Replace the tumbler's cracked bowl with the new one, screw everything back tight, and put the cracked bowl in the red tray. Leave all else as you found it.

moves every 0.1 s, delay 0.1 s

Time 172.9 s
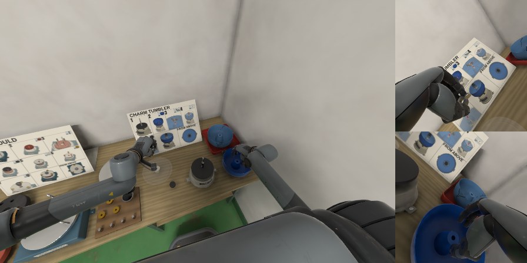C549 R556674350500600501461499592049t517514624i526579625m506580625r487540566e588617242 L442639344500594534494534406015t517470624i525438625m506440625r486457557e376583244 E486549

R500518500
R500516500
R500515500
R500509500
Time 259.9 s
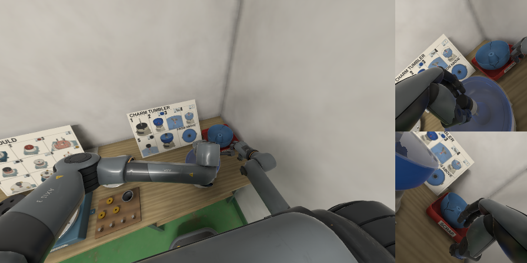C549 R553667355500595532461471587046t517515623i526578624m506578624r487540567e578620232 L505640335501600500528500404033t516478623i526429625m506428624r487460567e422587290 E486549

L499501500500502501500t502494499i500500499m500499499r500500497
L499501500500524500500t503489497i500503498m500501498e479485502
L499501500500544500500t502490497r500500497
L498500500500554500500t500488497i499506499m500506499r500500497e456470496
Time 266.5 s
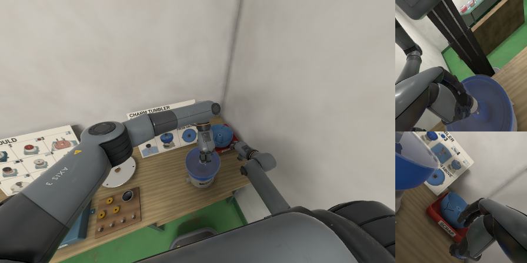C549 R553667355500595532461471587046t517515623i526578624m506578624r487540567e578620232 L504641335500600500480500598024t517473623i526431625m506433624r487458557e444568300 E486549

L499500501501512500500
hold
hold
L499500502500498501500t500480493i499514496m500509496r500499499
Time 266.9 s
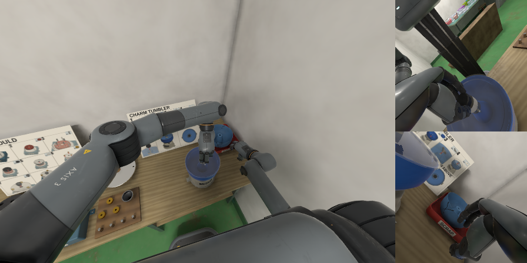C549 R553667355500595532461471587046t517515623i526578624m506578624r487540567e578620233 L504641335501600500497500600024t518473623i526431625m506434624r487458557e449567300 E486549

L499500502500494501500t500493498i500505499m500503499r500499500
L498500501500482500500t500501500i500499500m500499500r500501500
L498500501500470500500t500502500r500501501
L498500501500464500500t501502500i500499500m500499500e461499500
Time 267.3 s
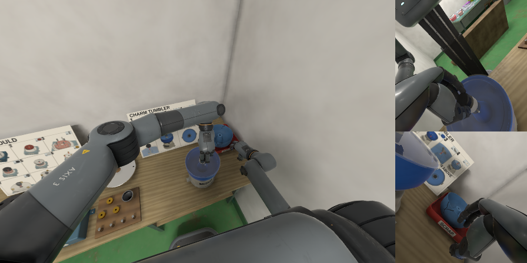C549 R553667355500595532461471587046t517515623i526578624m506578624r487540567e578620233 L504641335500600500485500599027t517474623i526429625m506432625r486458557e446568300 E486549

L499500500500464500500t501502500i500499500m500499500
L499500500500469500500t500505500i500496499m500497499r500500501
L500500500500477499500t499505500m500496499r500501505
L501500500500488499500i500498499r500501505
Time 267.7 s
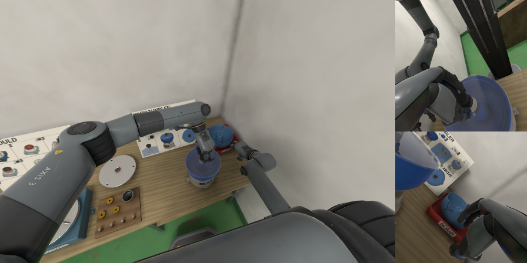C549 R553667355500595532461471587046t517515623i526578624m506578624r487540567e579620232 L504641335499600500440499580033t518477623i526426625m506428625r487458558e431568300 E486549

L500500499i500501500m500499500r500501506
L500500499499499500500r500500505
Lt499497500i500502500m500502500r500500504
Lt499496500i500505500m500504500
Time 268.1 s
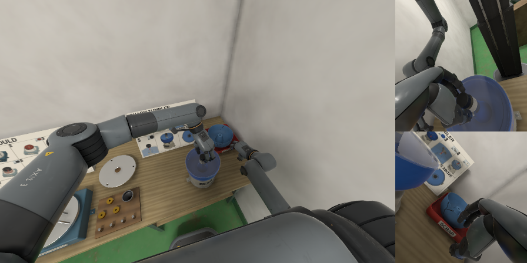C549 R553667355500595532461471587046t517515623i526578624m506578624r487540567e579620232 L504641335500600500432500573038t517480623i526425625m506425624r487460564e428568299 E486549

Lt500496500m500504500
Lt500497500i500499500m500504500
Lt500497500i500499500m500504500
Lt500497500m500504500
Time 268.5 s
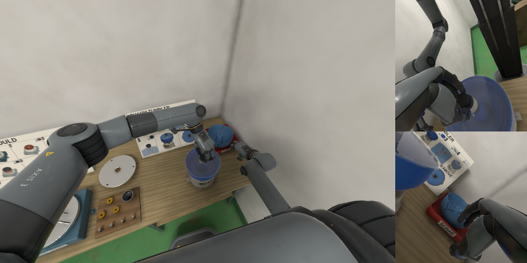C549 R553667355500595532461471587046t517515623i526578624m506578624r487540567e579620232 L504641335500600500432500573031t517476623i526427625m506430624r487460567e428568299 E486549

Lt500497500m500499500
Lt500501500i500501500m500501500
Lt501491498i500506499m500506498r500500499
Lt502481495i499511498m500511497r500500497
L500500500500501500500
L500500500501508500500t502482495i499510498m500510497r500500497
